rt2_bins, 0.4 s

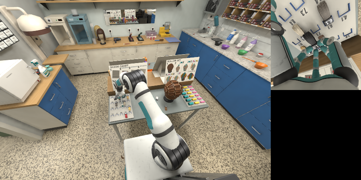R 670 215 69, 12 0 -99, 99 5 12, 93, tips 0 -119 127, 17 -3 144, 13 18 147, -13 18 147, -18 -4 144. Base. Head -11 48. Camera 21 174 906, 65 -13 -75, -19 -98 0

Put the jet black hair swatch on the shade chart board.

0 156 193 116 129 129 125 105 128 128 128 128 128 128 128 128 128 128 128 128 128 128 128 128 128 128 128 128
